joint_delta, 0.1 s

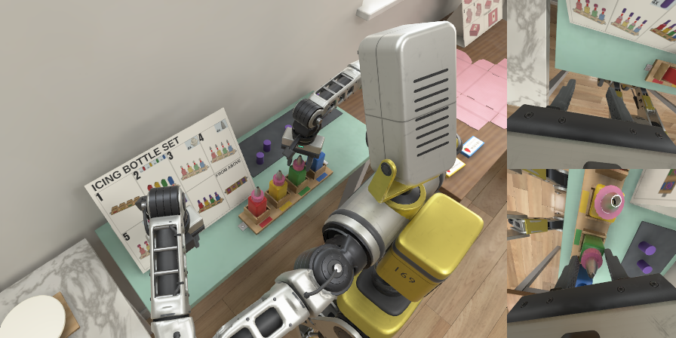R joints 98 31 -93 120 -84 87 155, 336 -69 117, 0 0 -100, 91 42 0, 47. L joints 113 86 -93 121 102 -106 34, 320 370 193, 1 0 -100, -5 -100 0, 57. Torso joints 407. Base. Camera -37 497 947, 43 -43 -79, -70 -71 0

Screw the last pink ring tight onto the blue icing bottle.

R502500502500503502500500 B500500500
